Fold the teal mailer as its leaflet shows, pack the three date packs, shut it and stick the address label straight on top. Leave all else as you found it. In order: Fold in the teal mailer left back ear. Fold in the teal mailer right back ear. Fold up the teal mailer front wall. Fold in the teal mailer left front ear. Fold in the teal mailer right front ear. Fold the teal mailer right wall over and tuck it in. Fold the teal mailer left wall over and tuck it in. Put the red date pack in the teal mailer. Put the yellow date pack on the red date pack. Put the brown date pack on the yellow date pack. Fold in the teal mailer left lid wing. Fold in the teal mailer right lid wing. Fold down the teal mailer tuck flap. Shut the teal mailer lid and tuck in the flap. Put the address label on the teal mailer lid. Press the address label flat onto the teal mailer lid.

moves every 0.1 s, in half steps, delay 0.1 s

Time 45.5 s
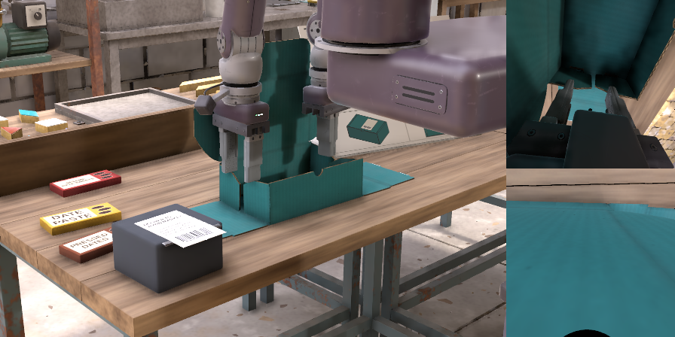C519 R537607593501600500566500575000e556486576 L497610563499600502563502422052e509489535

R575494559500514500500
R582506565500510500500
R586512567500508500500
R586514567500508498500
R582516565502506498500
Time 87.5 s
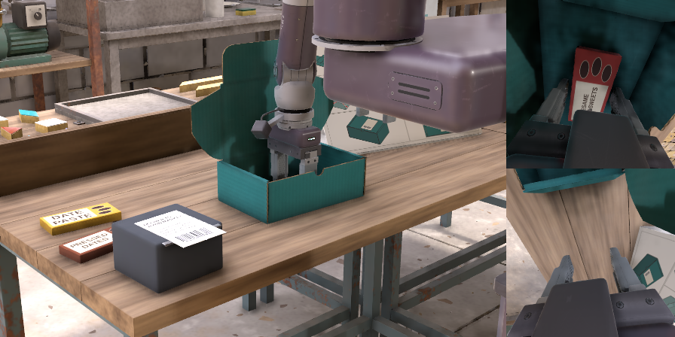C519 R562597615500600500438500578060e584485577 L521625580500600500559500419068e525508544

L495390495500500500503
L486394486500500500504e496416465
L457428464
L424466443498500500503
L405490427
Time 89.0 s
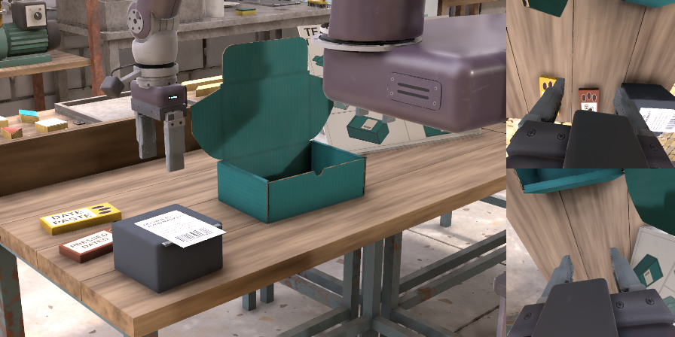C519 R562597615500600500438500578060e584485577 L462600549501600500559500419079e490486520

L370498500
L370498502
L378498502
L423498499
Re500502500 L470498497e484516501
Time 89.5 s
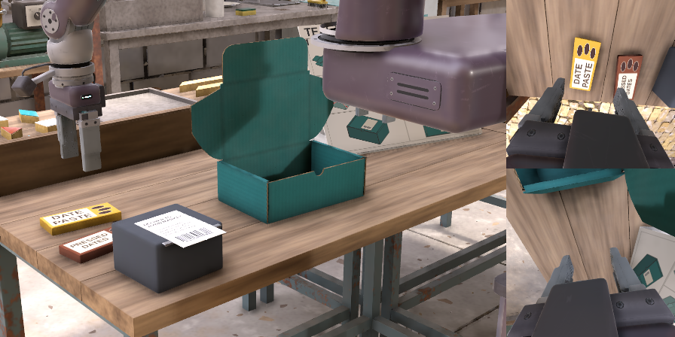C519 R562597615500600501438500578060e584485577 L429600551501600500558499418079e474501518

hold
hold
L504500499
hold
hold
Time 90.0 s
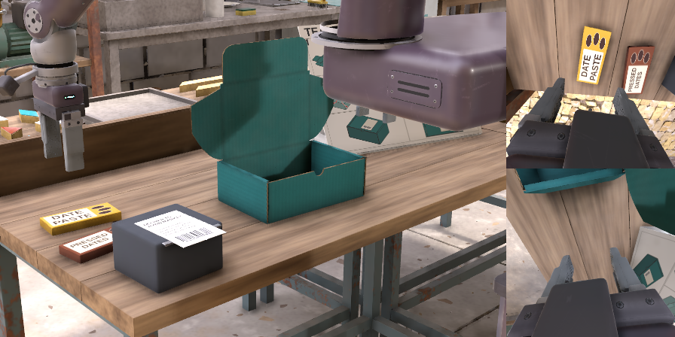C519 R562597615500600500438500578060e585486577 L425599550500600500558500419079e472503518

L511540508e498532512
Re500502502 L520582514e499562518
L522602516500502502500
L518592515500502502500
L513578508
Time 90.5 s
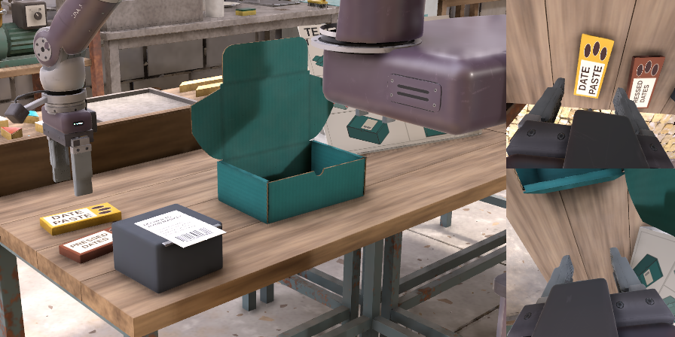C519 R562597615500600501438500578060e585486577 L428613553500600500558500418079e472513520

L506562501
L502534498
hold
L502498500
L502498500500500500496
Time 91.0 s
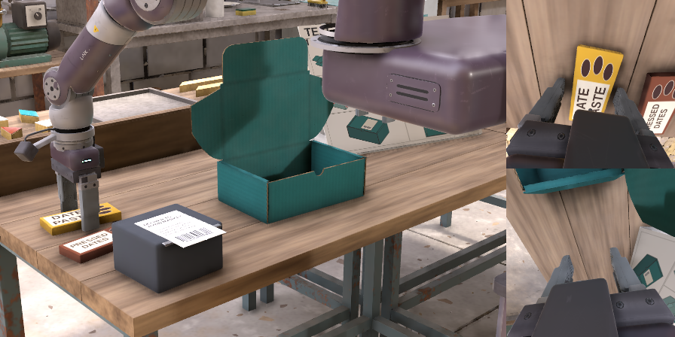C519 R562597615500600501438500578060e585485577 L429626554500600500557500418079e473526521

hold
L502498498500500500496
hold
L502496498500500502496
hold
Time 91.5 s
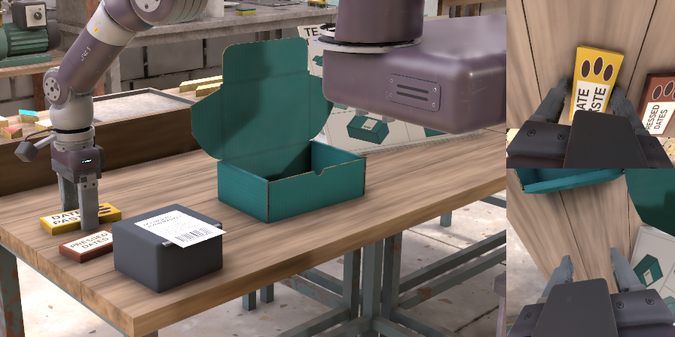C519 R562597615500600500438500578060e584486577 L429627554500600499557499418070e473527521

L502498498500500500496
hold
L502498498502500500496
hold
L502496498500500500496
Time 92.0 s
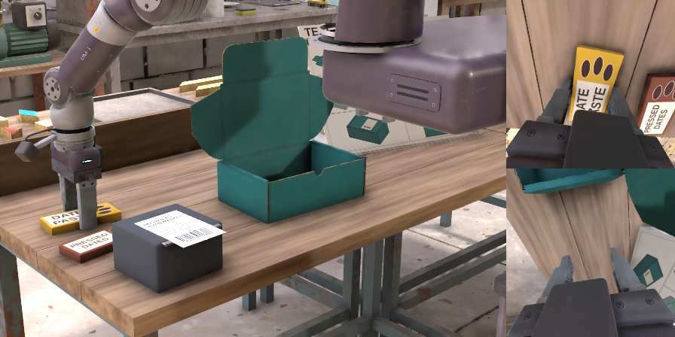C519 R562597615500600500438500578060e584486577 L429627554500600500557500418058e473526521

hold
L502496500500500500496
hold
L502492500
L502466498
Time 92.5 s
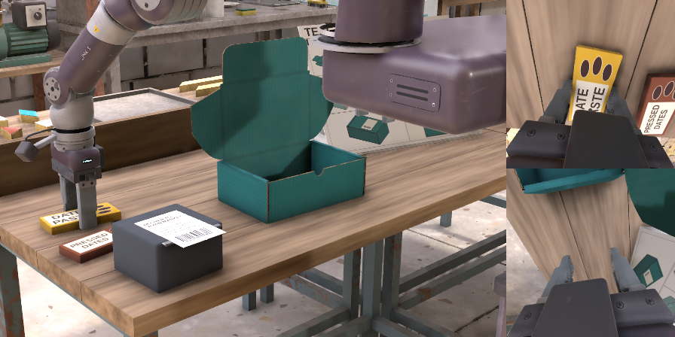C519 R562597615500600500438500578060e585486577 L429626554500600500557500418055e473526521

L502436498
L502420498
L502418498
L502418498
L502422498
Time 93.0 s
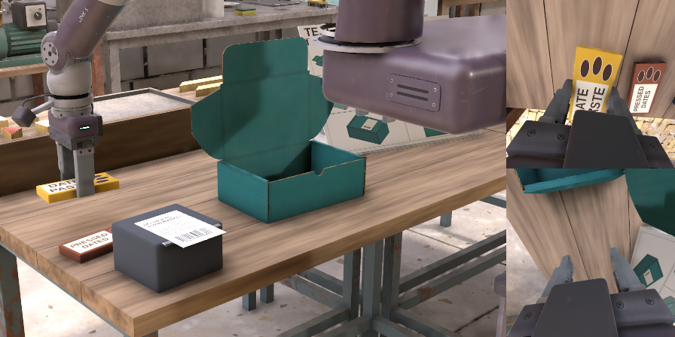C519 R562597615500600500438500578060e584486577 L429610554499600500557500418055e473512521

L502450498
L502478498
hold
hold
L552498494
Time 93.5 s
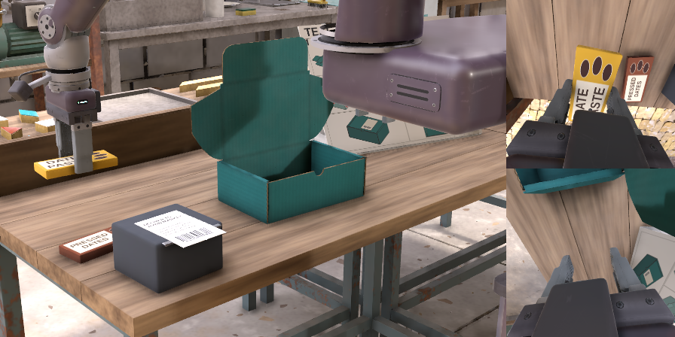C519 R562597615500600500438500578060e584486577 L429602554500600500557500418055e474503521

L603496489
L630494485
L630496485
L628498487
L625500493
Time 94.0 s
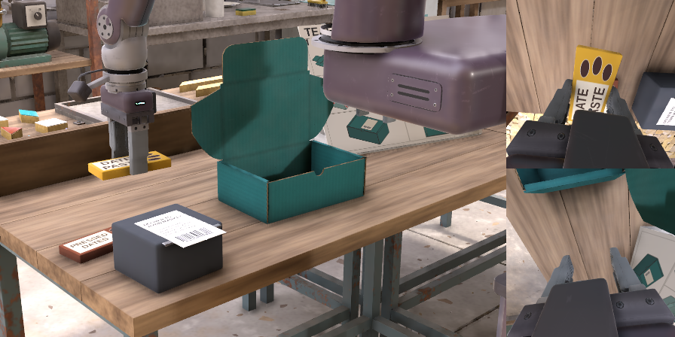C519 R562597615500600500438500578060e584486577 L455602551499600500557501418055e484490522

L619498502
L615498513
L609498528
L603498542500498498500
L596498555
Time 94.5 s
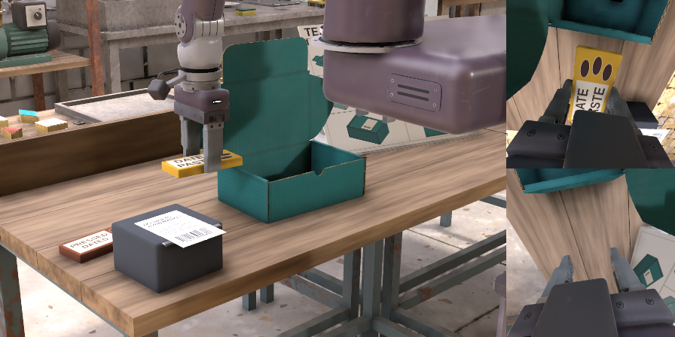C519 R562597615500600500438500578060e584486577 L484602554499600500557500418055e499482527

L593500562
L590500566
L590500566
L587500563
L581508558500498500500
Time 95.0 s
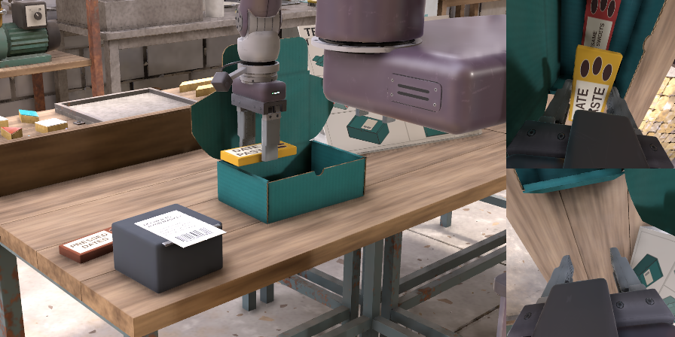C519 R562597615500600500438500578060e584486577 L507603570499600499558500419055e515483537

L565532547
L545558532
L527572519
L516574511
L509556506
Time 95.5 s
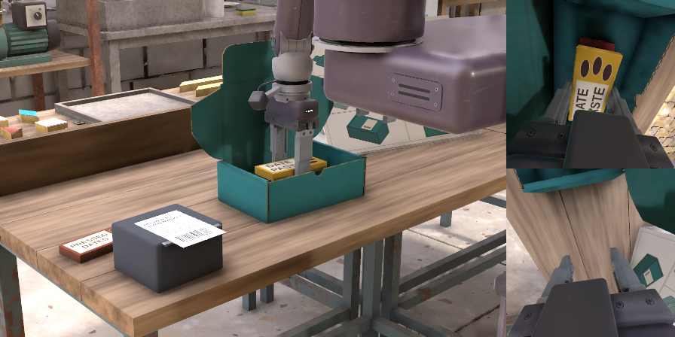C519 R562597615500600500438500578060e584486577 L520615579499600499559499419055e525495545

L502536500502500500512
L500516498
hold
hold
L498492498
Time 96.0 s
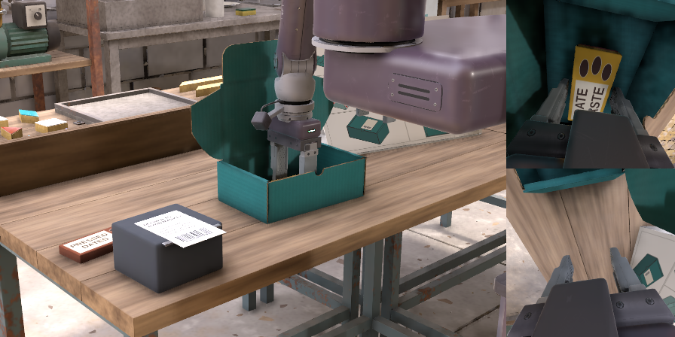C519 R562597615500600500438500578060e584486577 L521622580499600499559500419067e525503547

L498462500
L498426498500500500503
L497408495
L488410488
L459440469500498500500
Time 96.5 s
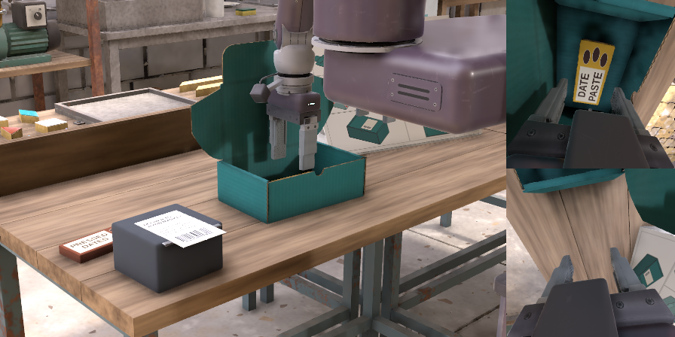C519 R562597615500600500438500578060e584486577 L520608580499600500559500419070e525492544

L429474450500494500500
L409494436498492498500
L402496431500494500503
L400496428500494500500
L400496428500492502500
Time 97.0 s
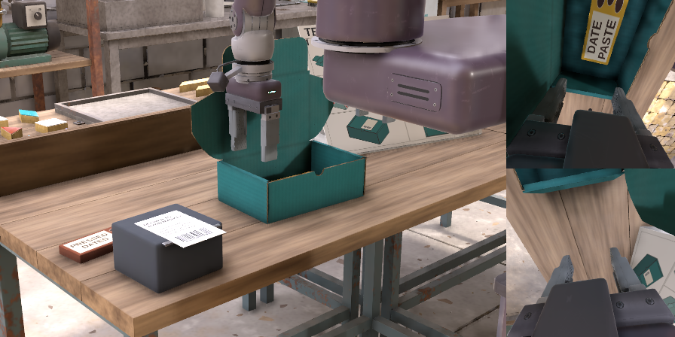C519 R562597615500600500438500578060e584486577 L500602566500600500562500422073e513483536

L401496427498492502500
L400494428498492502500
L400494428500494502500
L400496428500494502504
L400496428500492502500
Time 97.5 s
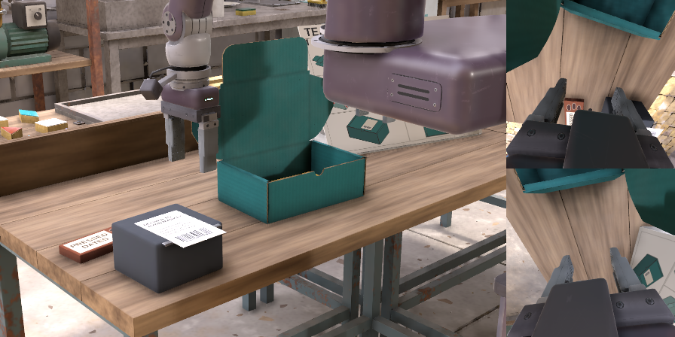C519 R562597615500600500438500578060e584486577 L475601549500600500567500426073e496481525

L402496429498492502500
L402494429498492502500
L400494428500492502500
L400494428500492502500
L408496434500494500500
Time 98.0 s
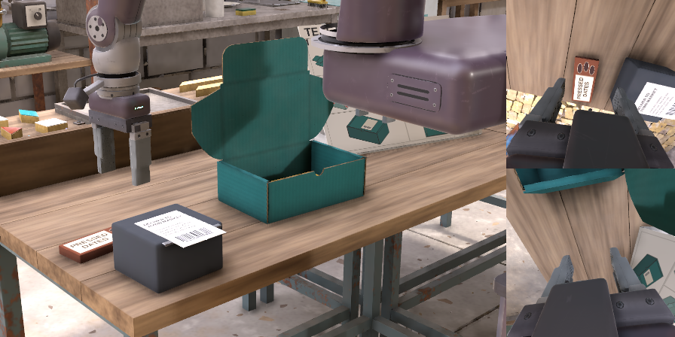C519 R562597615500600500438500578060e584486577 L449600532500600500572500431077e481483513

L440496457500496502503
L477498482
L499498496498500502500
hold
hold
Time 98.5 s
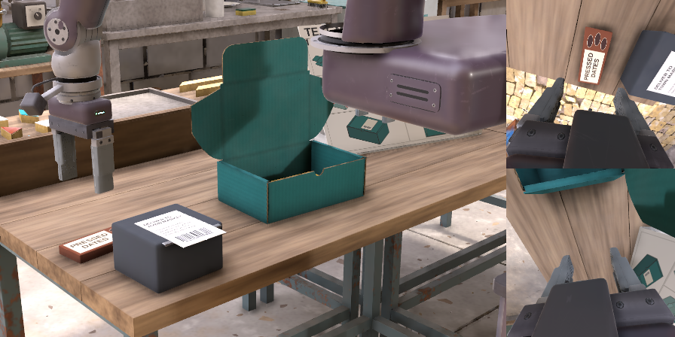C519 R562597615500600500438500578060e584486577 L439600525500600500574500432080e475485506

hold
L509540508500500500497
L516582515
L519600517
L516592515502500502500
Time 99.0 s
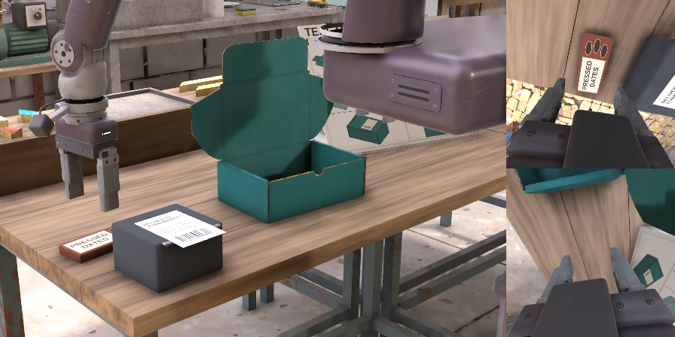C519 R562597615500600501438500578060e584486577 L441610527500600499574499432077e473492508

L511578508
L508562501
L504534499
hold
hold
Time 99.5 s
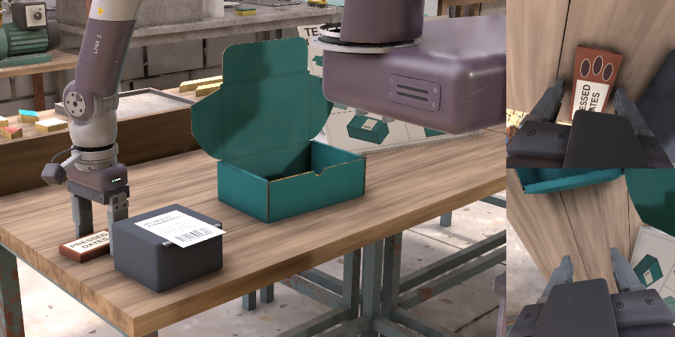C519 R562597615500600501438500578060e584486577 L442626528500600500574500432077e472507511

L502498500500500500496
hold
L500498500500500500496
hold
L502498498500500500496
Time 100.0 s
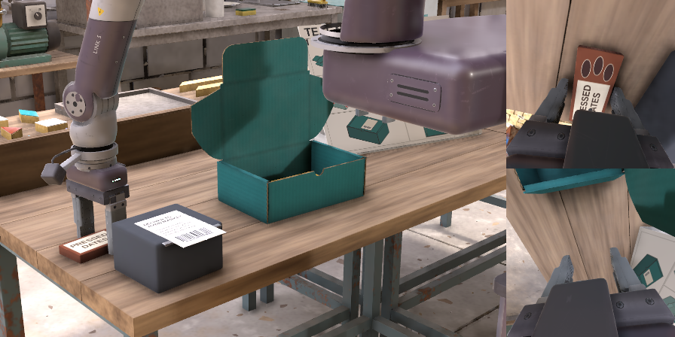C519 R562597615500600500438500578060e584486577 L442626528500600500574500432069e472508511

hold
L502498498500500500496
hold
L502498500500500500496
hold
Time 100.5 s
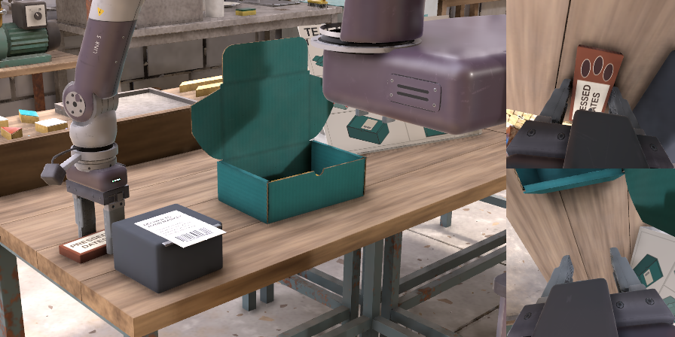C519 R562597615500600500438500578060e584486577 L442626528500600500574500432057e472508511

L502498498500500502496
hold
L502498498502500500496
hold
L500492498500500500496
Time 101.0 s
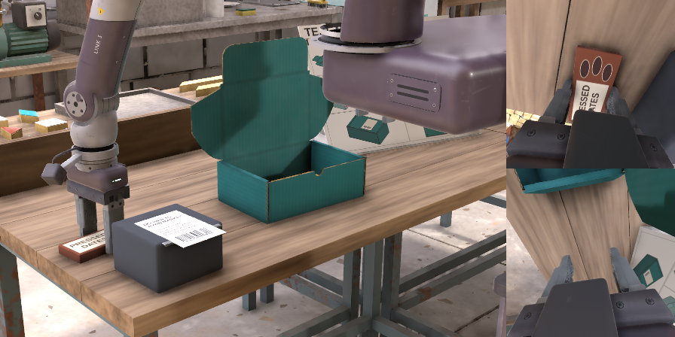C519 R562597615500600500438500578060e584486577 L443626528500600500574500432055e472508511

L500466500
L502438500
L502420500
L504418499
L502418498
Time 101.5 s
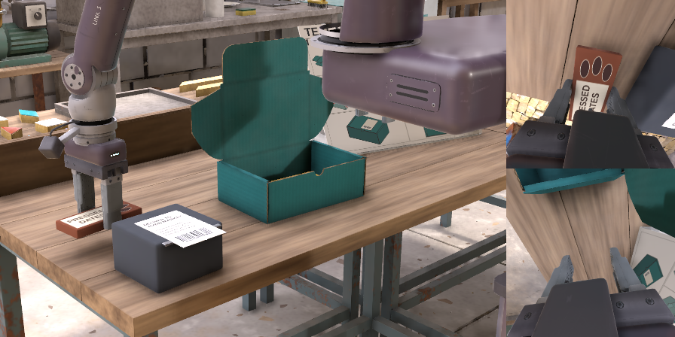C519 R562597615500600500438500578060e584486577 L442614528499600500574501432055e473498510

L502424498
L502450498
hold
hold
L500498500
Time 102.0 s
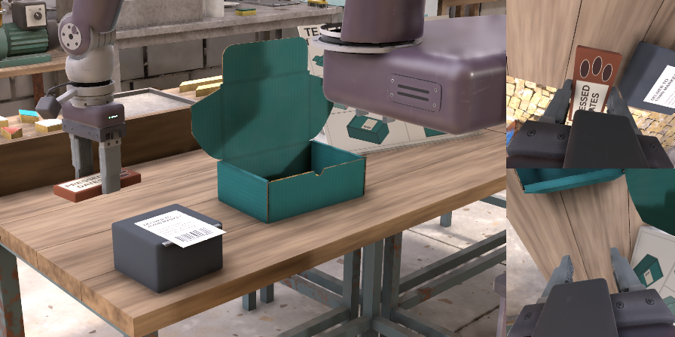C519 R562597615500600500438500578060e584486577 L443602528500600500574500432055e476486509

L508496503
L540496525500504500500
L575498549500506500500
L595498563500508500500
L599498565500508500500
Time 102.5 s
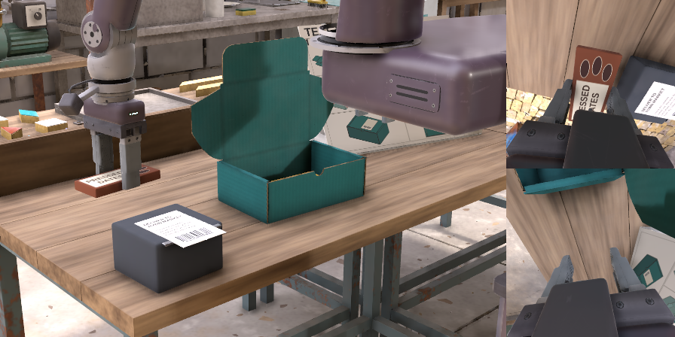C519 R562597615500600501438500578060e584486577 L452602535499600500572500430055e480485513

L599498565500508500500
L597498565502508498500
L597498563502508498500
L597498563502506498500
L599498563500506498500
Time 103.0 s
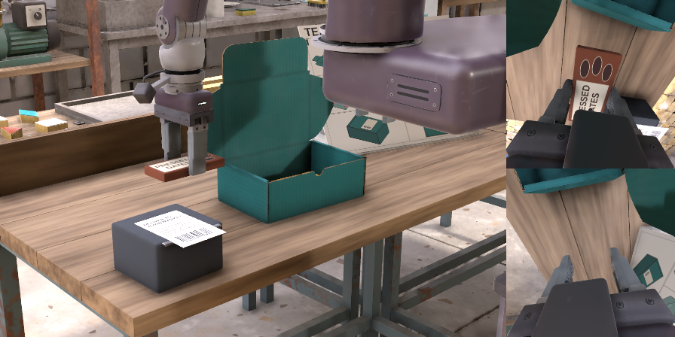C519 R562597615500600500438500578060e584486577 L477602551499600500567501425055e494482525

L599498563500508498500
L599498565500508498500
L597498563500508498500
L597498563502508498500
L595502563502506498500
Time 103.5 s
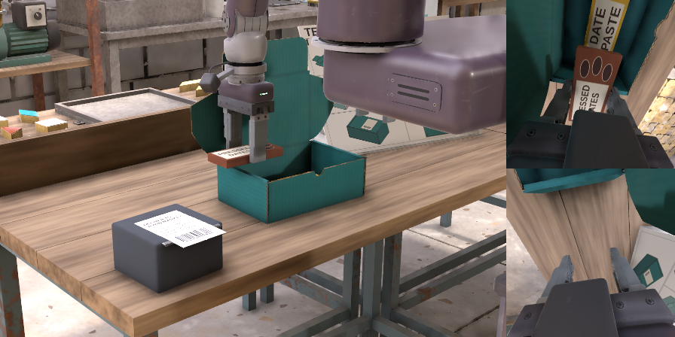C519 R562597615500600500438500578060e584486577 L502602568499600499562500421055e511483536

L586516557500506498500
L569532546
L547554532502502500500
L529568519
L513558508
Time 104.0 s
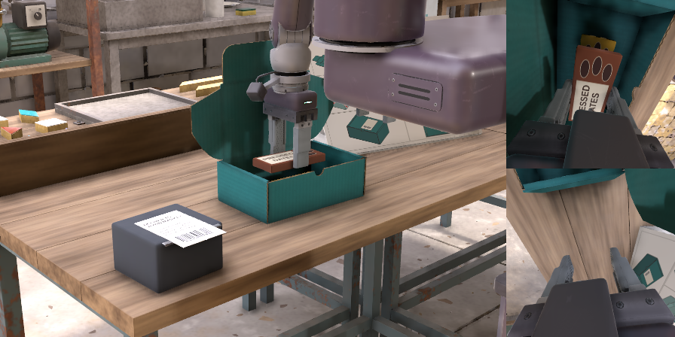C519 R562597615500600500438500578060e584486577 L520611579499600499559500419055e524491544

L504538501502500498512
L500516498
hold
L498500498
L498494498
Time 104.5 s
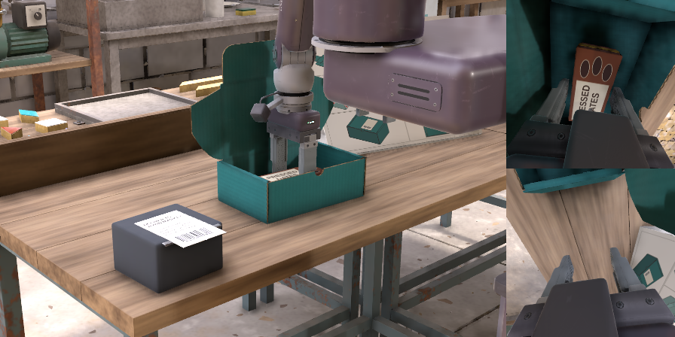C519 R562597615500600500438500578060e584486577 L521618580500600500559500419067e525499547

Re499502504 L500468498e502480486
L500440498
L497426493500500500503
L486428486
L458448462500500500497
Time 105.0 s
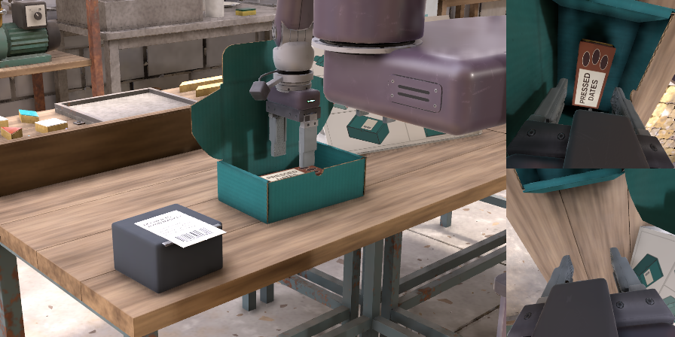C519 R562597615500600500438500578060e584485577 L520607580500600500559500419070e525492543

L427472439500500500496
L406488421498500500497
L399490416498500500496
L399488414
L399488412
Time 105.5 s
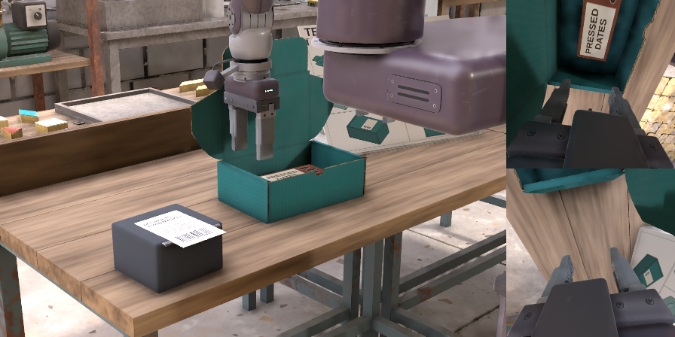C519 R562597615500600500438500578060e584486577 L499600564501600500559500419062e513482534

L399488412
L406488419
L440492447
L475498478500500502497
hold
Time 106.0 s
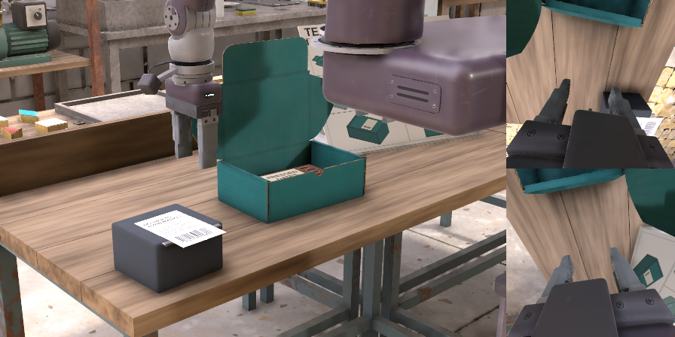C519 R562597615500600500438500578060e584485577 L479598546501600500559500419062e498478522

hold
L502498498
hold
hold
hold
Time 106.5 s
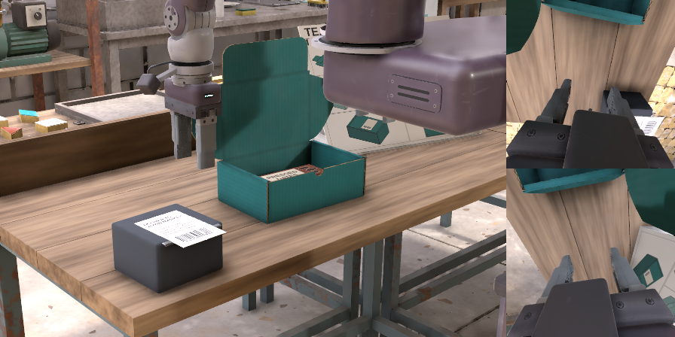C519 R562597615500600500438500578060e584485577 L479598546500600500559500419059e497478522

hold
R480456499498500502490 L504458523501502496490
R460416497495498505479 L508416548501502494481
R448394495493498505500 L510394562503502492500
R446400497491498505497 L510400562503502492496
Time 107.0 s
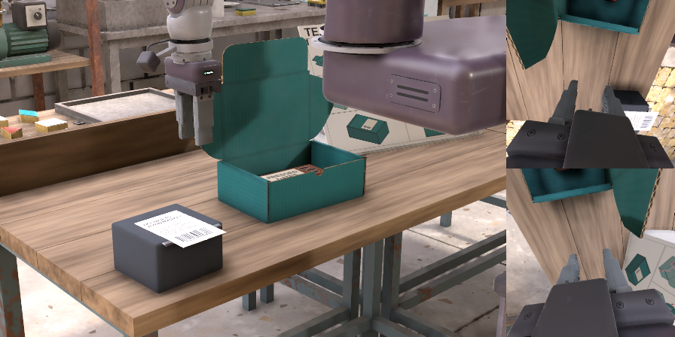C519 R557586615498600499437500578039e584481575 L479588553502600501558499418040e500473522

R438424510 L500422571503502492500
R432456521495500503500e467498517 L493452578
R439496524 L488492569
R454526521 L491524553
R479550507 L499550528
